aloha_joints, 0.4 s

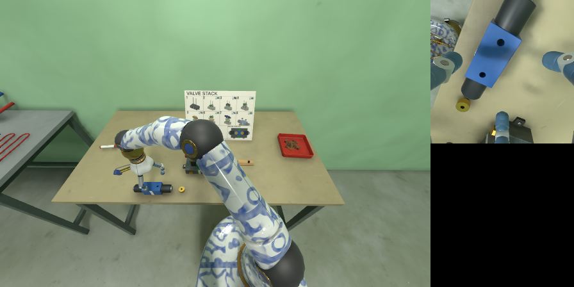R joints -39 46 25 78 -20 60 69, 378 454 94, 0 1 -100, 100 -2 0, 95, tips 0 -55 147, 48 28 146, -48 28 147. Torso joints 569. Base. Head 0 48. Camera 19 152 731, 67 0 -74, 0 -100 0
[-0.689, 0.809, 0.438, 1.363, -0.355, 1.044, 1.202, 0.67, 0.000, -0.055, 0.147, 0.048, 0.028, 0.146, -0.048, 0.028, 0.147, 0.569, 0.000, 0.000, 0.000, 0.001, 0.839]

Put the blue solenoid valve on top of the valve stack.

[-0.691, 0.813, 0.436, 1.367, -0.357, 1.034, 1.203, 0.67, 0.000, -0.056, 0.147, 0.049, 0.028, 0.146, -0.048, 0.028, 0.147, 0.569, 0.000, 0.000, 0.000, 0.002, 0.839]
